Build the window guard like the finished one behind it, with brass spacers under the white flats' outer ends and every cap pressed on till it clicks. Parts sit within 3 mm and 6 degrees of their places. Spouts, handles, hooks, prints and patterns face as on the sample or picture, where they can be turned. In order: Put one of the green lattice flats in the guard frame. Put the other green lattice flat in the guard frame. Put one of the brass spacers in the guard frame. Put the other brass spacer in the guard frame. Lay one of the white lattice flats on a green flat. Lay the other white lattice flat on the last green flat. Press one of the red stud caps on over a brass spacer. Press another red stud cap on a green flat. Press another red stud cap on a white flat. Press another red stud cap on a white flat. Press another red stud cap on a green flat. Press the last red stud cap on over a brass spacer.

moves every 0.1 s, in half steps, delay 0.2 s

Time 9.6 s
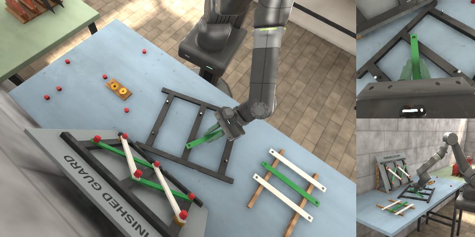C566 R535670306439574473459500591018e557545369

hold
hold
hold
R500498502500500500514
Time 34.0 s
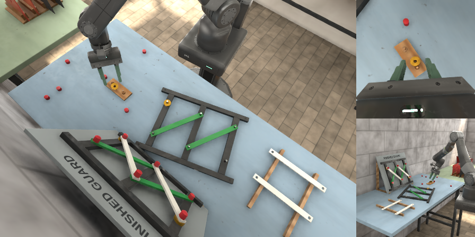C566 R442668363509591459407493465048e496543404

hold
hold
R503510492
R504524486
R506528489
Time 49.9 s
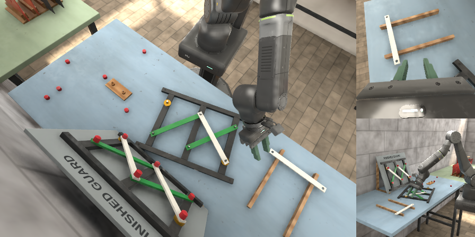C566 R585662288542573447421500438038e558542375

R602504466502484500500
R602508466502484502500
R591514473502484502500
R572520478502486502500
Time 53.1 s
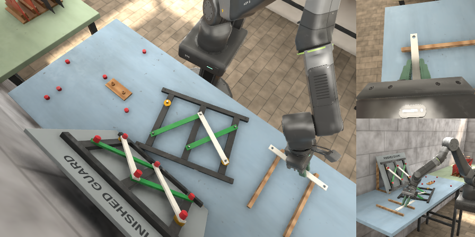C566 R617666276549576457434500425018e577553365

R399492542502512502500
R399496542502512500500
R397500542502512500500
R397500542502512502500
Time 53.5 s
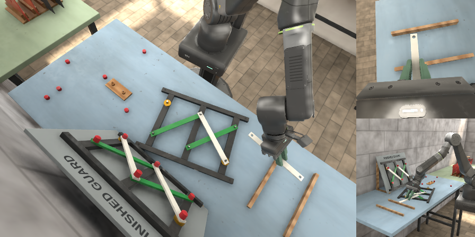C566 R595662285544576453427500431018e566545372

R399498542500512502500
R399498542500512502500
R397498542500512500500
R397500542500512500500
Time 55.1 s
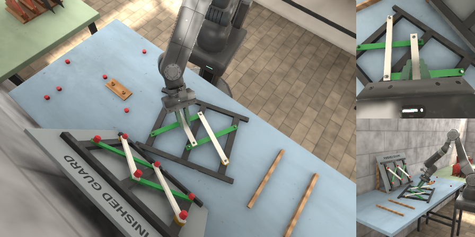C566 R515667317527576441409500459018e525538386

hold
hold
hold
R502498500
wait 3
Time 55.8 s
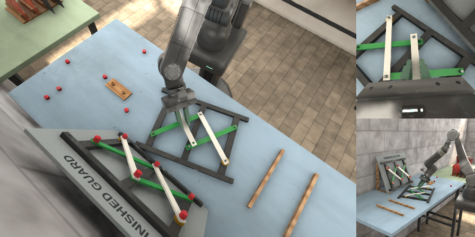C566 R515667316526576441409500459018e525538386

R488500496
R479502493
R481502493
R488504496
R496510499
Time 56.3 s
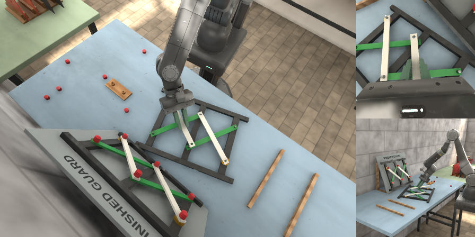C566 R513667315526576441409500459018e524539385

R500516502
R502520502
R502520502
R500512502
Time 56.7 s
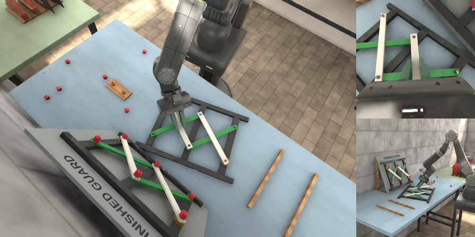C566 R511670315526576441409500459018e522541383

hold
hold
hold
R502498502500500500514
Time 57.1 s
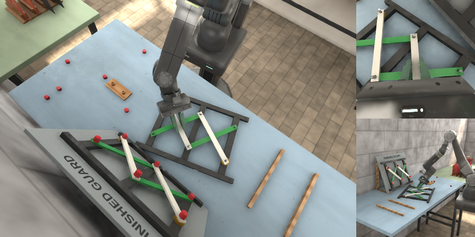C566 R511673315526576441409500459018e520542381

hold
hold
hold
hold
hold
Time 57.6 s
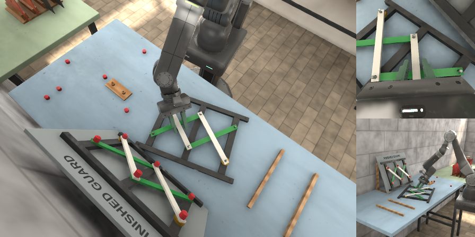C566 R511673315526576441409500459032e521542381

R495486503500502500500
R487462506500506500500
R463450517500514500504
R429456530502524500500
R404472539502528500500
R395486542502530500500
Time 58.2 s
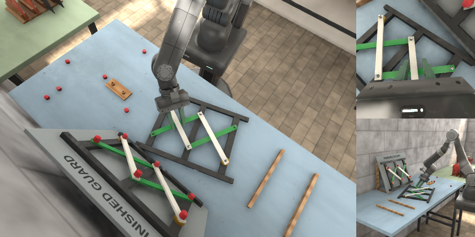C566 R507666316523576440407500464032e522538387

R393498543502530502500
R395504546504530503500
R395512546504530501500
R395520544502530500500
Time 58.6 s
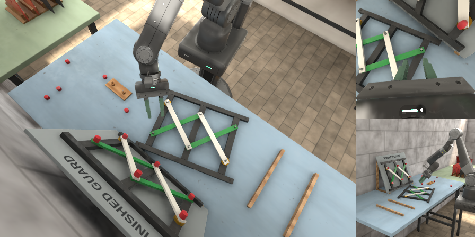C566 R485663325509577437401500485036e517537394

R410526540502526500500
R431528531502520502500
R457522518502514502500
R485510508
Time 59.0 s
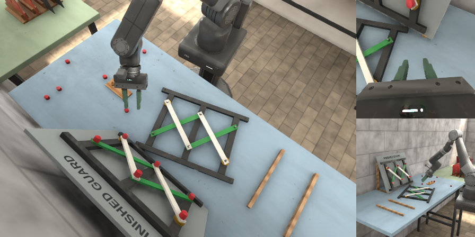C566 R463667335497579438400501507036e507540396

hold
hold
R502498500
hold
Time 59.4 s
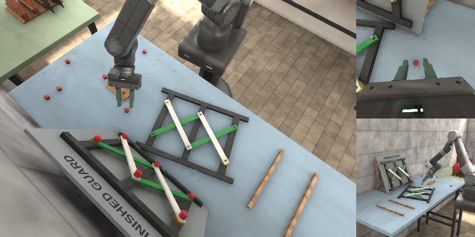C566 R457670337492579439401500513036e503542396

R500502500
R501512494500502500500
R500524488
R499526490
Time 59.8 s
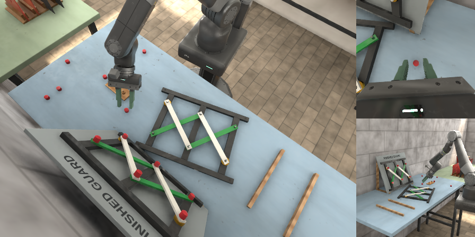C566 R457671337492579439401500513036e503542396

R501522496
R502510500
hold
hold
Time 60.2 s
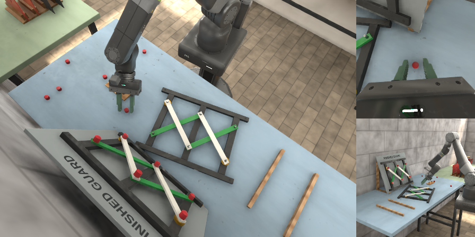C566 R456676335492579440401500514036e500546392

R502500500500500500464
hold
hold
hold
hold
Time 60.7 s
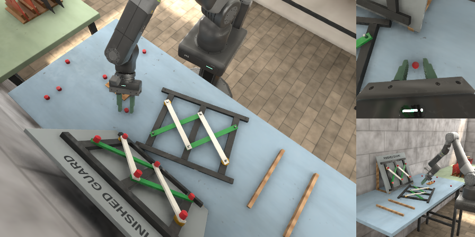C566 R456676335492579440401500514032e500546392

hold
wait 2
R508472503500496500500
R519446507498494500500
R548436517498490500500
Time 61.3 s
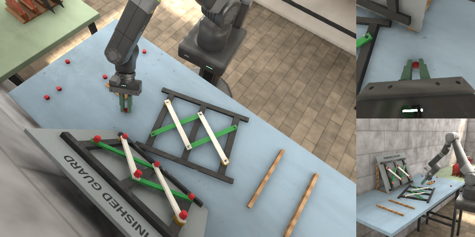C566 R457676335492579440401500513016e500546392

R577444525500486500500
R597466530500484500500
R604486533500484500500
R606498535500484500500
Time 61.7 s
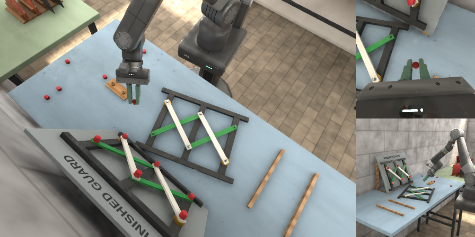C566 R469663339497579438400500505016e510537399

R604504535500484500500
R587512529500486500500
R566516521502490498500
R535512513
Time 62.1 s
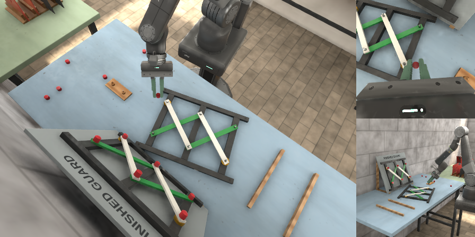C566 R491663346503579438400499494016e521532405

R511504506500498500500
hold
R500500500
hold
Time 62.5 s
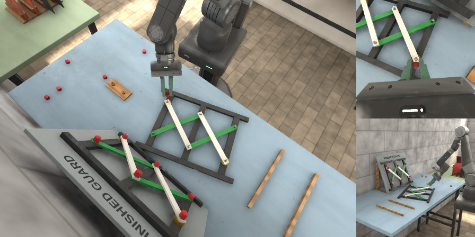C566 R498665348506579439400500490016e522531405

R501500496
R502500484498500500500
R504502472
R504504474
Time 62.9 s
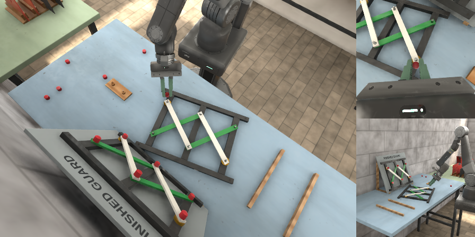C566 R498666347506579439400500490016e522531405

R502506486
R501510496498500500500
R500516498
R500520500
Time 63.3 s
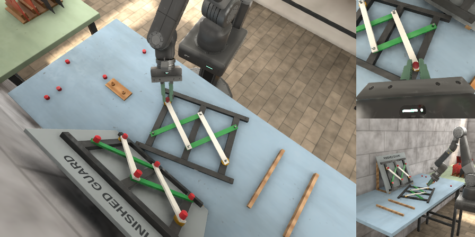C566 R498667343506579438400500490016e521533401

R500520500
R502512500
hold
hold
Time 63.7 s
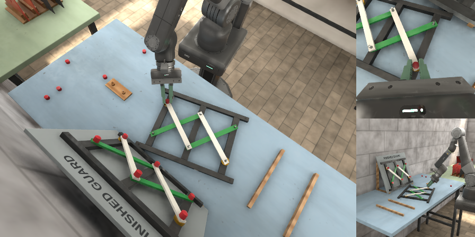C566 R498670343506578438400500490016e518535399

R502506500
R502502500502500500514
hold
hold
hold
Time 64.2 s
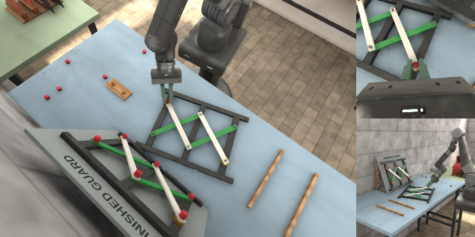C566 R498670343506578438400500490016e518535399

hold
hold
R500494502
R493478505500502500500
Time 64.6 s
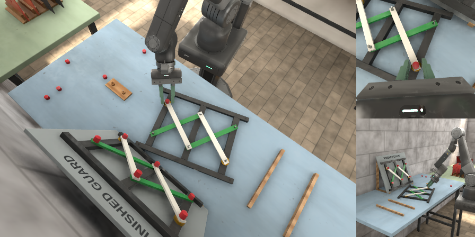C566 R498670343506578438400500490030e518535399

R480462509500506500506
R452462525500512500500
R424476540500520500500
R409488546500524500500
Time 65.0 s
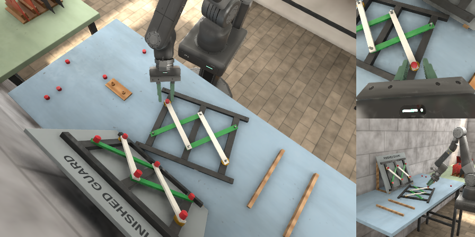C566 R496666344505578438400500492036e521532402

R407494545500522500500
R406498547500522500500
R406500547500524500500
R406502547500524502500
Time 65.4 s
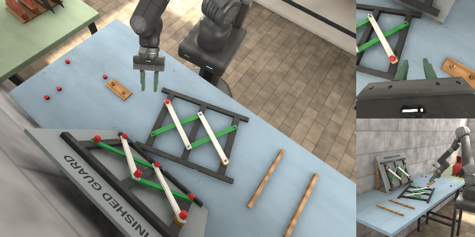C566 R477662353496578438400501508036e517532409

R406504547500524502500
R408506548500524502500
R409510546500522502500
R409516546500522500500
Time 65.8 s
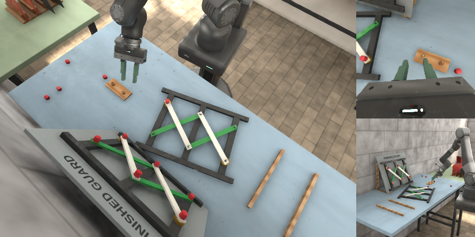C566 R456663363485578439403501525036e509534413

R413522544500522500500
R432524535502520502500
R452524525502514502500
R478514513500508500500
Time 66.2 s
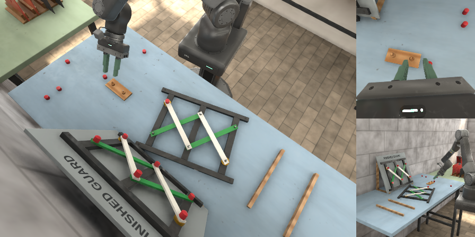C566 R436667373475578442409501541036e498539415

hold
R504498501
R502498500
R500500500
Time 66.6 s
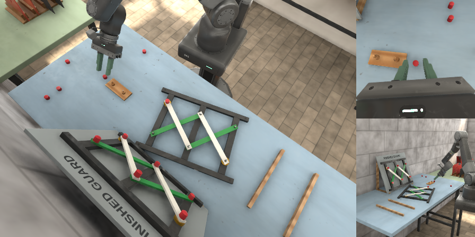C566 R429670377471578445412501547036e493542416

R499512494500500502500
R498524488
R497526490
R501522496
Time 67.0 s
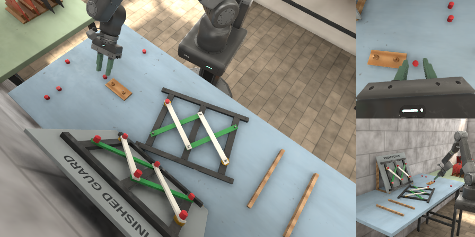C566 R429671376470578445412500547036e492543415

hold
R502502500
hold
R502498500502500500464
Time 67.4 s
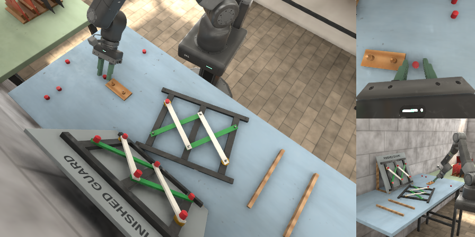C566 R429676375470578445412500547036e488546414

hold
hold
hold
hold
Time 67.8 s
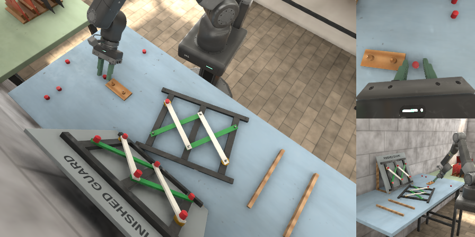C566 R429676375470578445412500547036e488545414

hold
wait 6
R504498499
hold
hold
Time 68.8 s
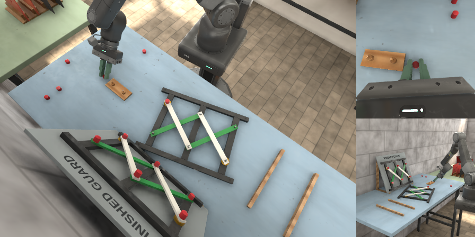C566 R429676375470578445412500547016e488545414

hold
R509474493498496502500
R521450481498492502500
R544444458500486500500
R564452436500482500500
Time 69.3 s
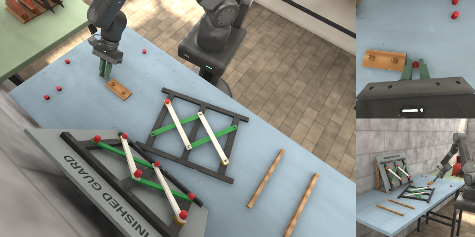C566 R429674374471578444411500546016e490544414

R574466424500482500500
R576478420500482498500
R578490418500480498500
R578494418500480500500
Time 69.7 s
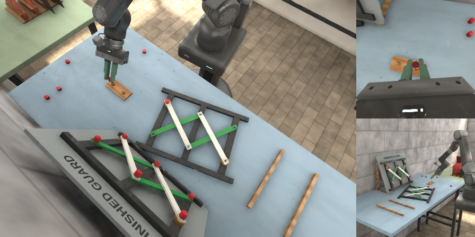C566 R441664362477578441407499536016e502538410

R580496419500480500500
R580498419500480500500
R580500420498482500500
R578500420498482500500
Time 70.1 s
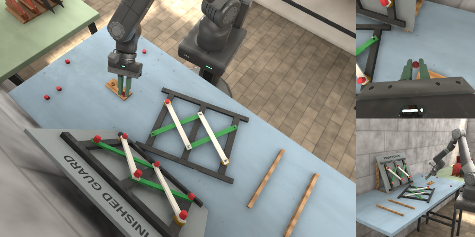C566 R458663343486578439402500521016e510536402

R578504420498480500500
R576510422498480500500
R564516436500484500500
R547518454500488498500
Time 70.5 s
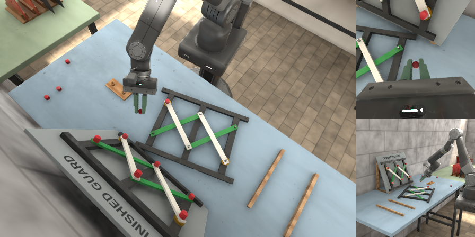C566 R475663325495578438400500507016e516537394

R525510477
R509502495
R502498502
hold
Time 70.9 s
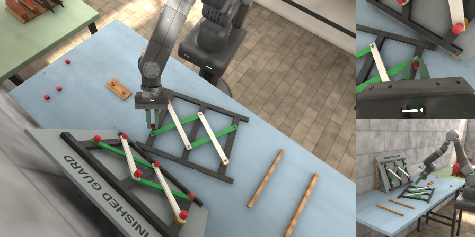C566 R485667314501578437400500498016e518540386

R500500498
R500500488
R499500476498500502500
R499502478
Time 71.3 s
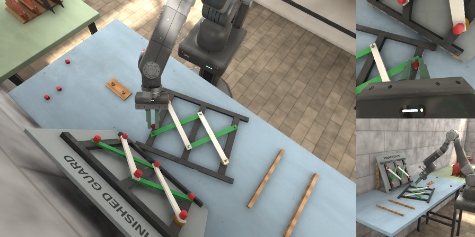C566 R485667314501578437400500498016e518540386

R500504488
R501510496
R500518500
R500524500
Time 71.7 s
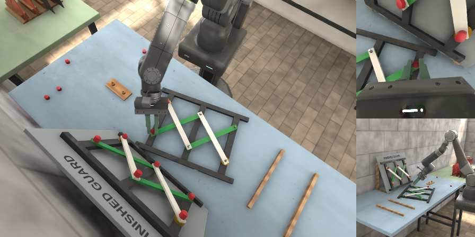C566 R485668310501577437400500498016e518542384

R500524500
R500516500
hold
hold
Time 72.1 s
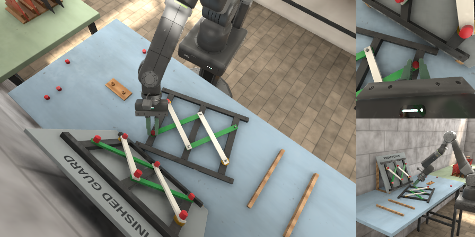C566 R485671310501577436400500498016e516544381

R502508500
R502502502502500500515
hold
R502500502
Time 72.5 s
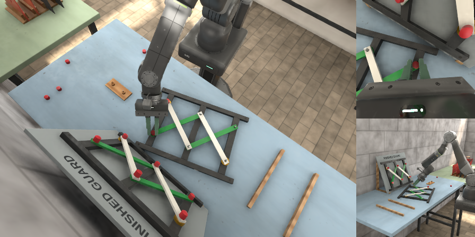C566 R485671310501577436400499498016e516544381

hold
hold
hold
R501494504
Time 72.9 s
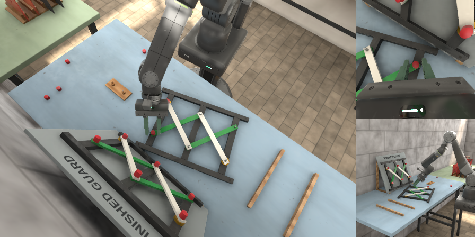C566 R485671310500577437400499498031e516544381

R498476512
R496456526500504500505
R492458559500510500500
R487472591502514500500
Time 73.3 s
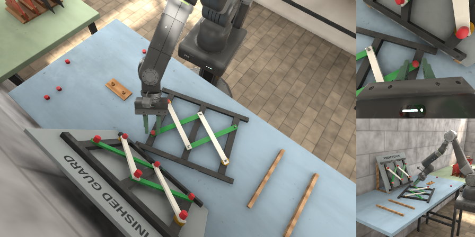C566 R484668311500577437400499499031e517542383

R483484607504516499500
R484492609504516499500
R484498611504516499500
R484500611504516499500
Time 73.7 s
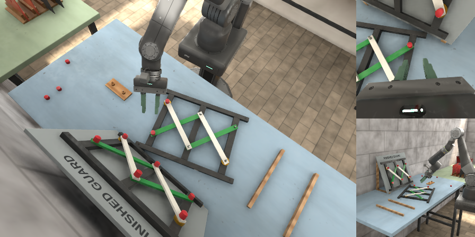C566 R482662331494578438400500509036e520535396

R484500611504516501500
R484502611504516501500
R486502609502516498500
R484500609502518498500
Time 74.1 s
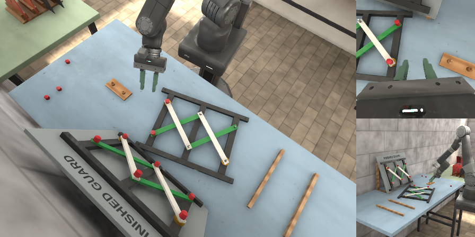C566 R478662355487580441402500521036e521531408

R484502609502518500500
R484504609502516500500
R484506609502516500500
R483510609504516501500
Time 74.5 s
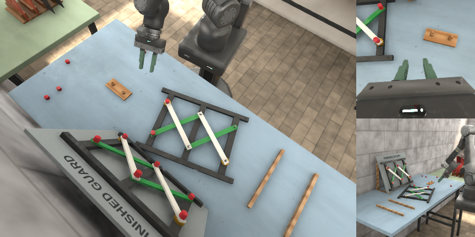C566 R475663379480581444406500534036e522528420

R483516609504516501500
R485522603502516498500
R488528587502514498500
R491530563502512498500
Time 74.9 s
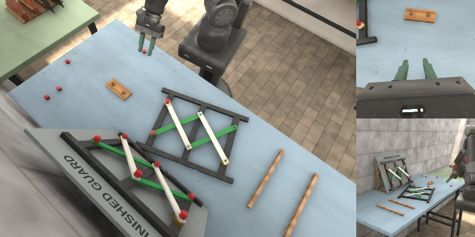C566 R471665403474581448411500545036e519528429

R495518534
hold
hold
R500500498
